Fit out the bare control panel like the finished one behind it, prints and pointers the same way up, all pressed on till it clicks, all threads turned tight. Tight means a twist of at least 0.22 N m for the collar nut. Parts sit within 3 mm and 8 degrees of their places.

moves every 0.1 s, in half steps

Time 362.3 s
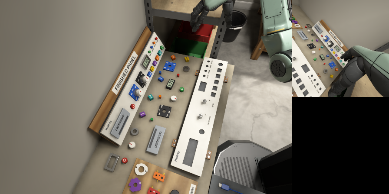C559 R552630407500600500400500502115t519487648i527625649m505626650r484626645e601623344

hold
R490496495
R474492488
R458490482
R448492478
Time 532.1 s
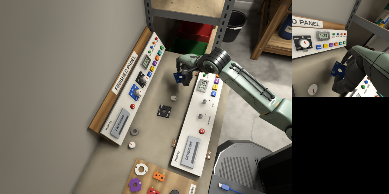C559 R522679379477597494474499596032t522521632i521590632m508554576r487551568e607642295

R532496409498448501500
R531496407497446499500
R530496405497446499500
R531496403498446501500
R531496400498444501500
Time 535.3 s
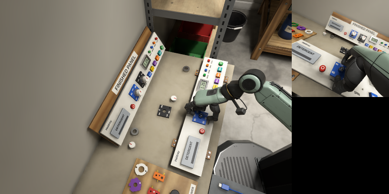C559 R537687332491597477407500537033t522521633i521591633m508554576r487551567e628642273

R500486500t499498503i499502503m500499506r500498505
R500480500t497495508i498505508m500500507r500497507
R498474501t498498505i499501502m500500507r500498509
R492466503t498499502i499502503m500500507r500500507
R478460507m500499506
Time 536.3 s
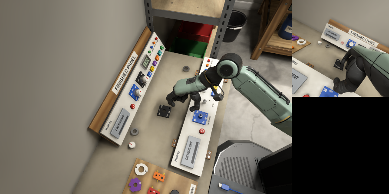C559 R515676339493597477406501533039t520517639i520596640m508552589r487548580e611643291

R409534532501494502500
R434552523
R460564516
R481558507
R496544500
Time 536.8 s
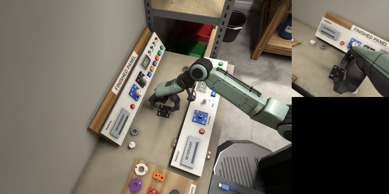C559 R498689345493597476405501530039t520517639i520596640m508553590r487548580e599641300

R502526499501500502500
R503514501
R501508502
hold
hold
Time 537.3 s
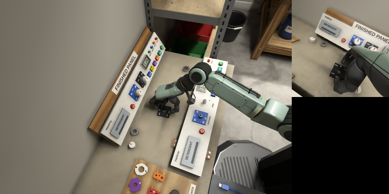C559 R498693345493597477405500530039t520517639i520596640m508553590r487548580e600641300

hold
R502508499
R501516502
R501514502
R500510500t501502497i501498497
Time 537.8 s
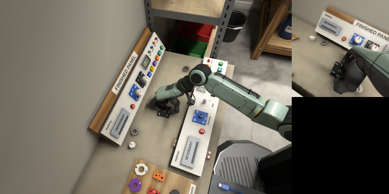C559 R499696345493597477405500530039t520516639i520596640m508553590r487548580e600641300

Rt502505492i502495492
R499506498t502505492i502495492
Rt501504493i501496494
R500500500t500502499i500501500
Rt499502502i500497500m500500499r500500499
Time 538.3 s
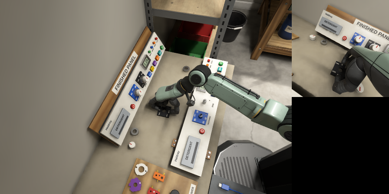C559 R499696345493597477405500530031t522522630i521591632m508553590r487548580e600641300

Rt500505501i501493499m500499496r500500496
R500496500t500509499i501490497
R500488500m500500496r500500496
R503470501m500500496r500500497
R513454501t501510497m500500496r500500497
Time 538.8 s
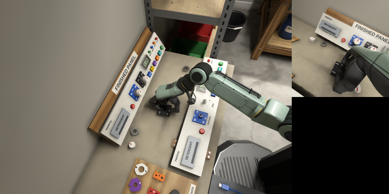C559 R499692345493597477405500530031t521522632i521590632m508552583r487548574e600641300

R538442504500502500500m500500496r500500497
R565438506500504500500m500500496r500501497
R590452507500504500500
R605470509499504498500m500500497r500501497
R611482510499504498500
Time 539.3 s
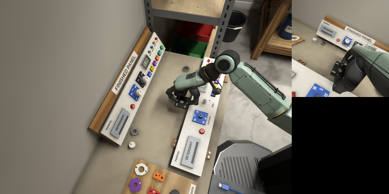C559 R518680347491597478406499533031t522522632i521590632m508552579r487549570e611643293

R608486510499506498500m500501498r500501498
R599490511499506498500
R584496509m500502498r499502499
R560504505499502498500
R535510504
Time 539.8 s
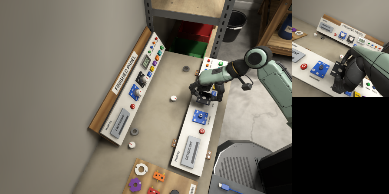C559 R544678349490597478407499538032t522522632i521590632m508554575r486552568e619643282

R515512502
R504510502
hold
hold
hold
R499502498
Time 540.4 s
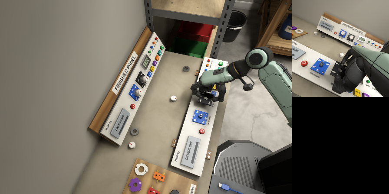C559 R545679350491597478407500538032t522522632i521590632m508554575r486552568e620643282

R499504498
R500512500
R500520500
R500526500
R500528500
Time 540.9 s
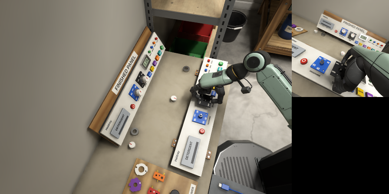C559 R545684350491597478407500538032t522522632i521590632m508554575r486552568e620643281

R500526500
R500518500
R500512500
R500506500
hold
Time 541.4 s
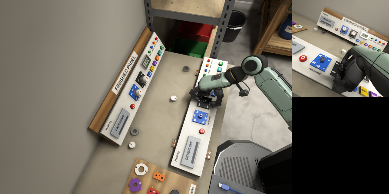C559 R545688350491597478407500538032t522522632i521590632m508554575r486552568e620643280

hold
Rt499508498i501493498
R500498500t500503499i500498499
R500496500t500500501i500500501
R500494500
R500490500t500499502i500501502
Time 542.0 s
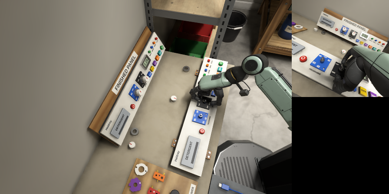C559 R545688350491597478407500538032t522522632i521591633m508554575r486552568e620643280

R500486500m500499502r500499502
R500480500t498495506i498504506m500499507r500498506
R498474501t497495508i498506509r501497508
R489464502505500497500m500500507r501498508
R480458506513500494500t498499503m500500507
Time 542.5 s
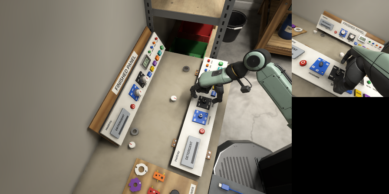C559 R543680350492598481407500538041t519516641i519598643m508553584r487548577e620643281

R467464507522498491500m500499506r500500503
R459472510529498489500t501499500m500499504r500500502
R465482508522500491500
R477488505514500496500m500500501
R489494502508500497500
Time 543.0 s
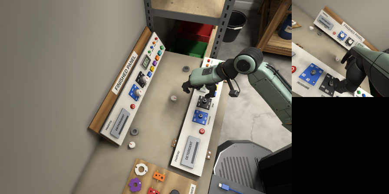C559 R535674353500600499407500537041t520515642i519598643m508552589r487548579e619643284

hold
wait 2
Rt500497503i500504503
Rt501489506i500513506
Rt500480507i500521506
Rt500477503i501518503
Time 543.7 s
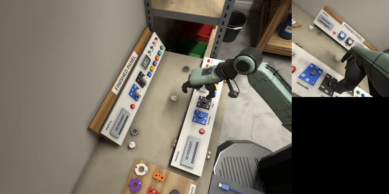C559 R535674353500600500407500537054t520507646i519608648m508552589r487548579e619643284

Rt500484500i501513499
Rt500492499
hold
hold
R492486495t500506501i500498500
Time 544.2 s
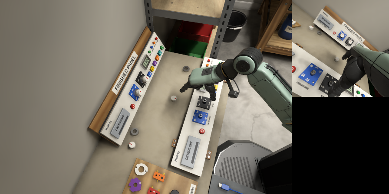C559 R535674353500600500407500537083t520487647i520625648m508552589r487548579e619643284

R482476490t499510501i499495501
R469484484500498500500t499512501i499492501
R457500477500496500500t500511500i500491501
R451506474498496501500t500510500i500490501
R451508474498496501500t500510500i500490500
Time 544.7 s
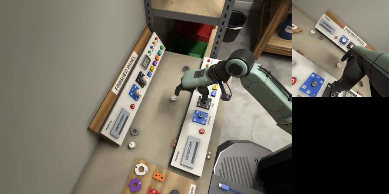C559 R527671349500600500406500535062t520502649i519615650m508552589r487548580e615643287

R451508474t500511500i500490500
R451508474501496502500t500511500i500489500
R451508474t500511500i500489500
R451508474500496500500t500510500i500489500
R451508474t500509500i500490500
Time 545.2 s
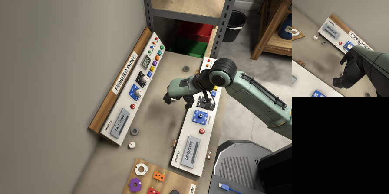C559 R512674341501600500405500532035t520520649i519596650m508552589r487548580e610643291

R451508474499496503500t500507500
R453510475t500501500i500496500
R453508475500496500500t500498500
R452508473500496500500t500501500i500496500
R449508475t500503499i500496499
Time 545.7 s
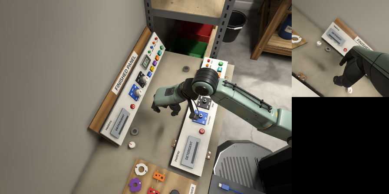C559 R498676334501600500404500529028t519524649i519589650m508552589r487548580e603642293

R451510474499498503500t501510498i501490498m500500497r500500497
R451508474499496503500t500501500i500499500m500500501r500500501
R453510475500496500500t500502500i500497500m499500500r499500500
R453510475500496500500t499496501i499503501m500500502r500500502
R451510474
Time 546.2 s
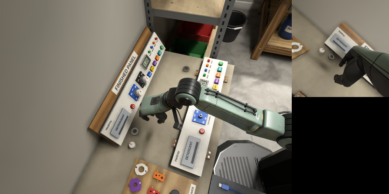C559 R485679326500600500403500526020t520529648i520584650m508552589r486548579e594640294

R452512476501496502500
R453514475
R456516476498498501500
R468522483498498501500
R483528492
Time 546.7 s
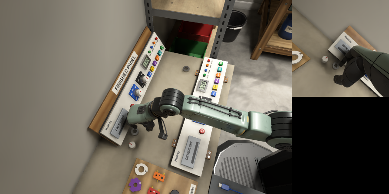C559 R473684320500600500403500523023t519527648i520585650m508552590r487548580e585637295

R493520497
R500510500
R502506499
hold
R500500500
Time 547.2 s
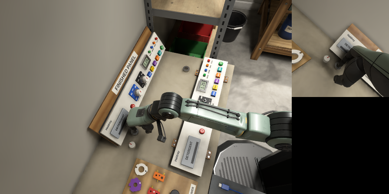C559 R472687320500600500403500523023t519527648i520585650m508552590r487548580e585637295

hold
R500500500
R500510500
R500518500
R500518500
R503514501
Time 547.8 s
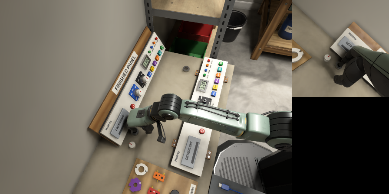C559 R472690320500600500403500523023t519527648i520585650m508552590r487548580e585637295

R511508507
R519502514
R520498516
R520498516
R514498510
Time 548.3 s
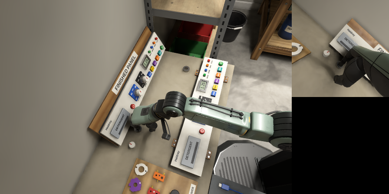C559 R476691323500600500403500523023t519527648i520586650m508552590r487548580e589639295

R504496502
R500488500
R498480501
R498478501
R500480500
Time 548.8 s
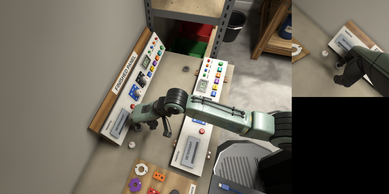C559 R476687324500600500403500523023t519527648i520586650m508552590r487548580e589639295

R502486499
hold
hold
hold
R511496495
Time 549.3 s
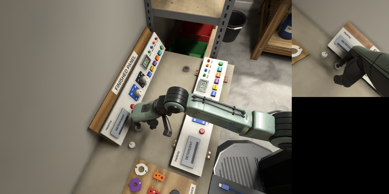C559 R477686323500600500403500523023t519527648i520586650m508552590r487548580e589639295

R524492489
R534490486
R535494485
R527498487
R519500493
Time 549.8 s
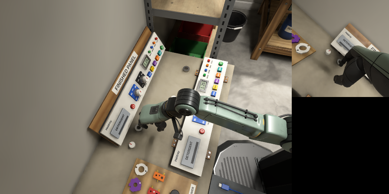C559 R485684320499600500403499523023t519527648i520586650m508552590r487548580e596641292

hold
R502500499
hold
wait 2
Rt500496501i500506501
Rt500485502i499519502
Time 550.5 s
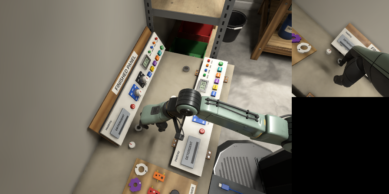C559 R486684320500600500403500523028t519524649i519589651m508552590r487548580e597641292

Rt500471501i499527501
Rt500468499i500531497
Rt500477497
Rt500487497i501511497
hold
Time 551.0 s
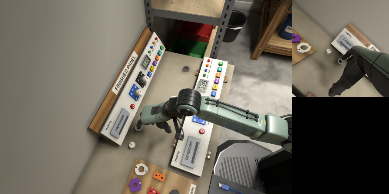C559 R486684320500600500403500523081t519488648i519624648m508552590r487548580e597641292

hold
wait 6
R500498500
hold
Re498512501
Re497522502
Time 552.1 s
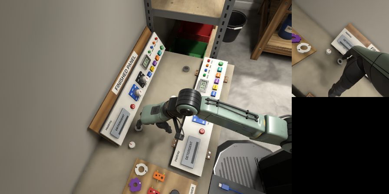C559 R486684320500600500403500523083t519487647i519625648m508552590r487548580e597642292

Re494526502
Re494526502
R500498500e492530503
Re490532504
Re489534505
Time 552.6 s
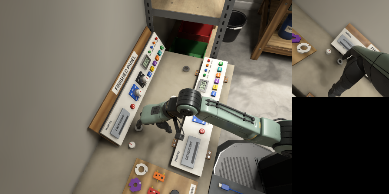C559 R486684320500600500403500523083t519487647i519625648m508552590r487548580e595650293

Re488536503
Re486536504
Re486536504
Re484536505
Re484536505
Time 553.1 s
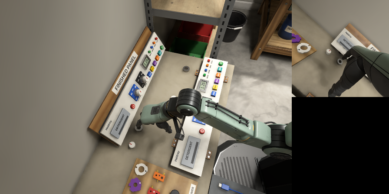C559 R486684320500600500403500523083t519487647i519625648m508552590r487548580e592660294

Re483534506
Re483534506
Re483534506
R500500500e483532506
Re484526505
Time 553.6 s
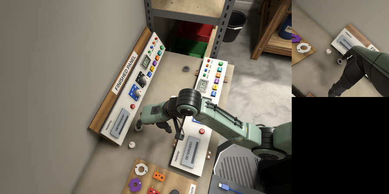C559 R486684320500600500403500523083t519487647i519625648m508552590r487548580e587670295

Re486520504
Re490516504
R500502500
Re494508502
hold
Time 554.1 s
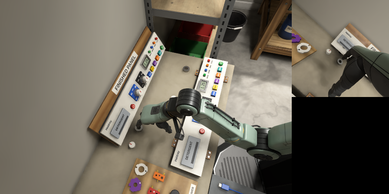C559 R486684320500600500403500523083t519487647i519625648m508552590r487548580e585674296

hold
hold
hold
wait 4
R495496503498510501500t500506502i500493502
R490492504498524501500t500510502i500489502
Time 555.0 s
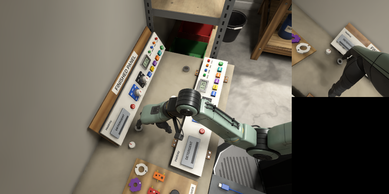C559 R485683320500600499404500526081t519488648i519624649m508552590r487548580e584674296

R488492503497532502500t500513501i500487501
R486496504495534503500t500511500i500489500
R484498505497534502500t500509499i500490500
R485498507497534502500t500508500i500490498
R487500506495534503500t500508499i500489492
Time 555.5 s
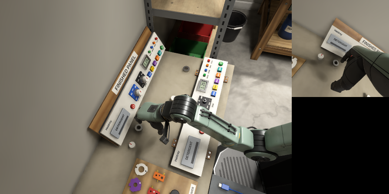C559 R481682321497600496417500556053t519506649i520604650m508552590r487548580e581673294

R487500506497536502500t500509493i501490486
R486500504498536504500t501511486i502491483
R486500504498534504500t502509484i502491488
R488500503498534504500t502506487i501496495
R488500503498536504500t501505493i500497499
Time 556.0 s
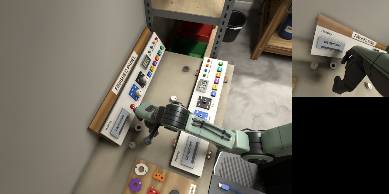C559 R477682322492599494441500580030t521521632i522588630m508552590r487548580e576671292

R486500504498536504500t501505497
R486500504498534504500
R486500504499534506500i500499500
R488500503499534506500t499499501i500498500r500500499
R488502503498534504500t500506498i501492498m500500497r500500497
